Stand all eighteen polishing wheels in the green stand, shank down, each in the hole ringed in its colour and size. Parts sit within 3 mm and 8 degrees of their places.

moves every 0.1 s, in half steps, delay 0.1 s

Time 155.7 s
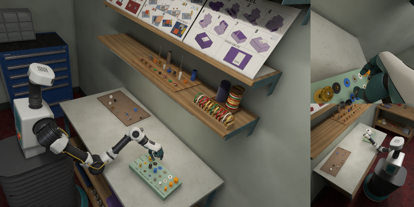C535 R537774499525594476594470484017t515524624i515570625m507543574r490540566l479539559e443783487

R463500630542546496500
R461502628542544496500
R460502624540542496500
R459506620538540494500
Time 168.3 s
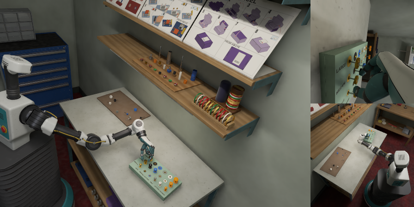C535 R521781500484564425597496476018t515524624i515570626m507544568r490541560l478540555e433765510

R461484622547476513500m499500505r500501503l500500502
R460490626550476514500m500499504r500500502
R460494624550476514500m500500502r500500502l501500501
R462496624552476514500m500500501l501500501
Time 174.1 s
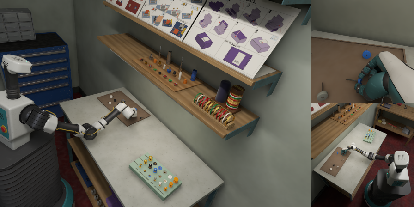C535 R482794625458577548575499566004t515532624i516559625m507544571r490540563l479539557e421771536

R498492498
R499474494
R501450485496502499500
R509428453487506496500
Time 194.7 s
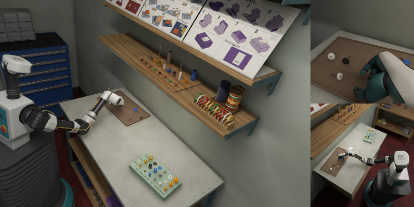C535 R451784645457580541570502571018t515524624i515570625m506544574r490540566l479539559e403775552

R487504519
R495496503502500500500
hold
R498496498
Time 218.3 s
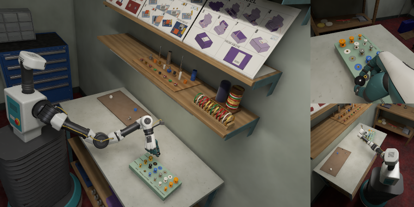C535 R539776501552585493480504402012t515527624i515565626m506545564r490542557l478541551e446761508

R477506468490516500500
hold
hold
hold
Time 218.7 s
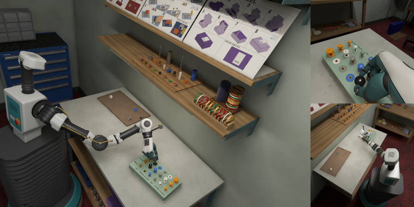C535 R536777496551585485473500404012t515527624i515565626m506545564r490542557l478541551e445762506

hold
R496500501
R496504501
R496508499
R498506498
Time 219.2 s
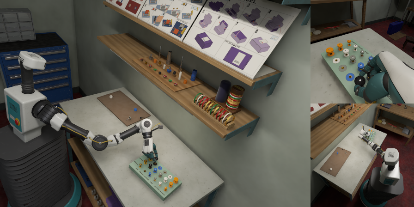C535 R536779496551585486473500404012t515527624i515565626m506545564r490542557l478541551e445763506

R498504498
R496502501
R496502501
R496502499
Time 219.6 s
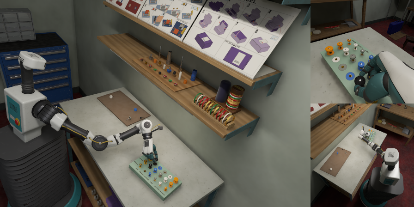C535 R537780496551585485473500404012t515527624i515565626m506545564r490542557l478541551e445763506

R496504499
R496506499
R496508501
R496510501
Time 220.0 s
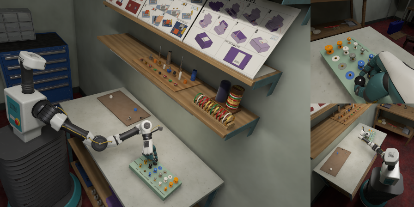C535 R536782496551585485473500404012t515527624i515565626m506545564r490542557l478541551e444764506

R496510499
R498508498
R498508498500500500500
R496504501t502509498
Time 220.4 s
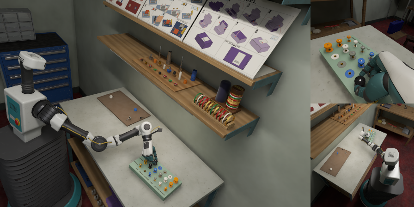C535 R537784496551585485473500404012t515527624i515565626m506545564r490542557l478541551e444765506

hold
hold
Rt501508499i501492498
R498494498t500504499i500496499
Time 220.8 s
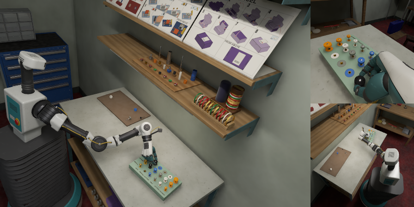C535 R536785496551585485473499404012t515527624i515565626m506545564r490542557l478541551e444765506

R498492498t500499500i500501500
R496488501t500497500i500503500
R495470505500498500500t500496500i500504500
R491452518500494500500t500494500i500507500m500499503r500499502l500499502
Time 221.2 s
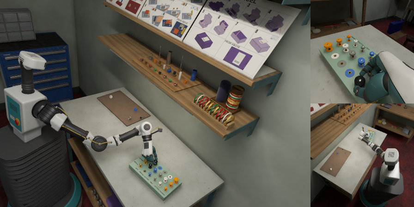C535 R536783497550585486474499404017t515525625i515568626m506545564r490542557l478541551e444764506

R485450558502484500500t500496500i500505500m500499505r500499504l500499503
R475462601502472500500t500498500m500500506
R469476629502464498500m500500506r500497504l501499505
R466484633502462498500m500500502r500499505
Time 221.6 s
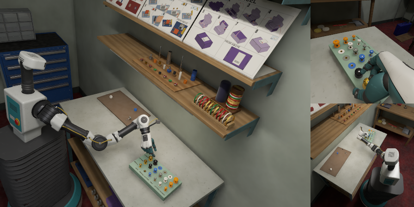C535 R534776510552585493486500401023t515521624i515573626m506544569r490541560l478540554e444765509

R463492632502462498500m500500502l501499504
R463494632504464497500m500500502r500501503l500500502
R461496632504464497500
R461498632504462497500m500500502
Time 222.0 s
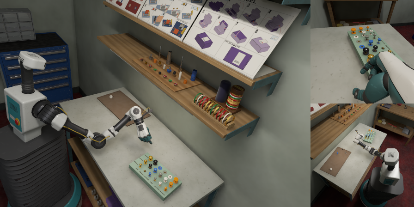C535 R526775540553584509514502401023t515521624i515573626m506543573r490540565l479539559e438774524

R459502633502462498500
R457502633503462495500
R455502631503464495500m500500501
R453504630503464495500
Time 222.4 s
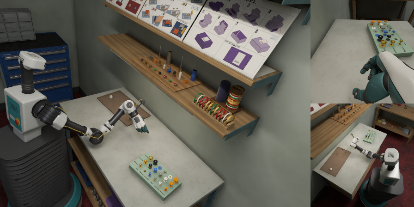C535 R518776567551583524539503408023t515521624i515573626m506543574r490540566l479539559e429779539

R455504630503464495500
R453506630503464495500
R450508628503464495500
R448510629503464495500
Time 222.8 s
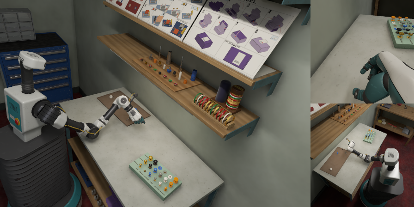C535 R509778593546581536560502420023t515521624i515573626m506543574r490540566l479539559e419781553

R448510627505464493500
R446512627505464493500
R446516625505466493500
R446518619505466493500
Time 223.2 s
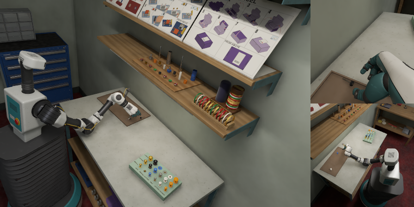C535 R499781618539578548577501436023t515521624i515573626m506543574r490540566l479539559e408781563

R454522595503472495500
R468520566503480495500
R482512532
hold
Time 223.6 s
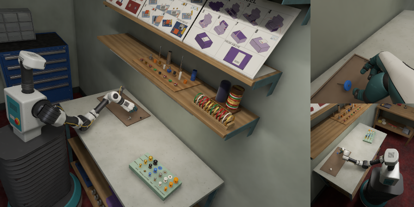C535 R492785633534577555585500448023t515521624i515573626m506543574r490540566l479539559e403781567

hold
hold
R507506517
R517516531
R522528538
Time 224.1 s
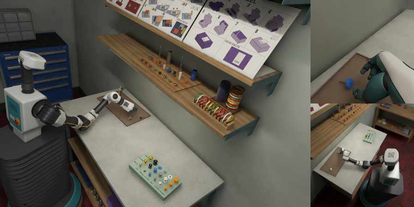C535 R493786635534576555585500448023t515521624i515573626m506543574r490540566l479539559e403779569

R518532531
R510528518500500500500
R502518508
R498506500
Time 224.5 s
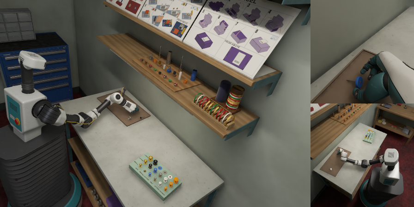C535 R496793641534577555585500448023t515521624i515573626m506543574r490540566l479539559e405776571

hold
hold
hold
Rt500505500i500494500
hold
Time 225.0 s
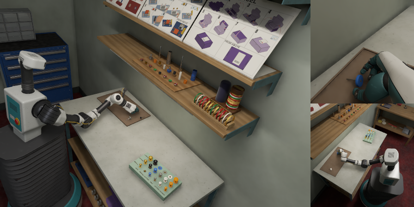C535 R497794641534576555585500448021t515522625i515572626m506543574r490540566l479539559e405776570

Rt500505500i500494500
Rt500505500i500493500
Rt500504500i500494500
Rt500501499i500497499
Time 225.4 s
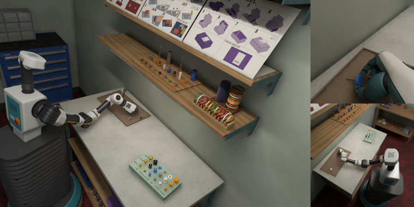C535 R497794641534576555585500448013t515526625i515566626m506543574r490540566l479539559e405776570

Rt500505499i501494498m500500499r500500499
Rt500509498i501491497m500500497r500500497l501500497
R501486494498500500500i501492498
R507470484494500501500t501509498m500500497r500500497
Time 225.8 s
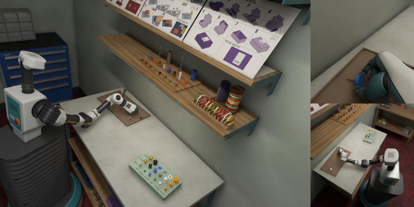C535 R497793641534577555585500448012t515527624i515564625m506543572r490540563l479539557e405776570

R524458456488498502500t501509498m500500497r500500497l500500498
R545458421478496504500m500500497l500500498
R560466392470494504500i501492498m500500497r500500497l500501498
R564470381466492505500
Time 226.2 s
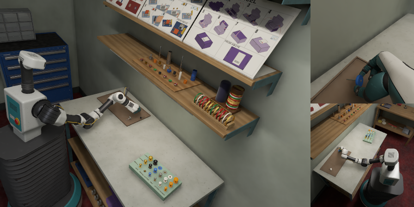C535 R503787630531582547586496449012t515527624i515565625m506544569r490540560l479539555e409776568

R561476378467490507500m500500497r500501498l500501498
R557476378467490509500
R554478375467492507500m500500497r500501498l500501498
R552480373467492507500
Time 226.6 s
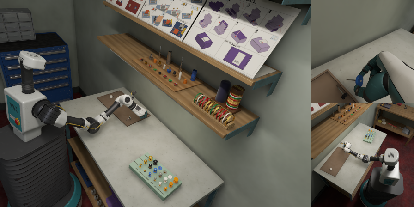C535 R517783602524593527590489458012t515527624i515565625m506544565r490541558l478541552e424775555

R550482374469492508500
R548482372469492508500m500501499r499502499
R545482369469490508500
R541484371469490510500
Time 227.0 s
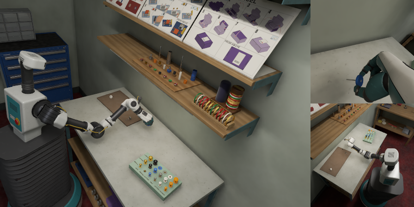C535 R526781576518598508593486466012t515527624i515565625m507544563r490543556l478541552e434773541

R541484369469490510500
R539484368469490510500
R536486366469490510500
R532488367469490510500
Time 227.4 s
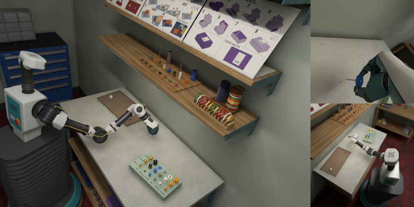C535 R534779550510599489596487475013t515527624i515565625m507545563r490543556l478541552e441768526

R530488367469488510500
R526488366469488510500
R524488367472488512500
R522490367472488512500
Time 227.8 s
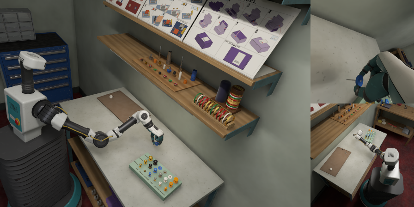C535 R540778526505596472598490484013t515527624i515565625m507545563r490543556l478541552e444765515

R522492365470486512500
R517494364468486513500
R512496379474488511500
R506500407479490508500
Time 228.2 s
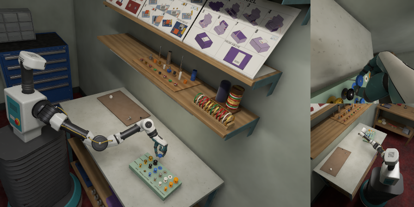C535 R544777497500588452600498496013t515527624i515565625m507545563r490543556l478541552e446757498

R503502442487494505500
R499500474
hold
R496496499500500500500
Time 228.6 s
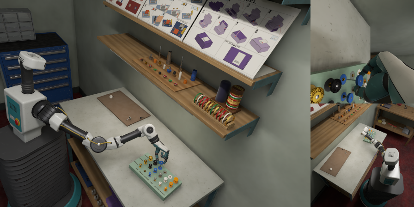C535 R545777489499585447600500499013t515527624i515565625m507545563r490543556l478541552e446756495

hold
hold
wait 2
R494496501
hold
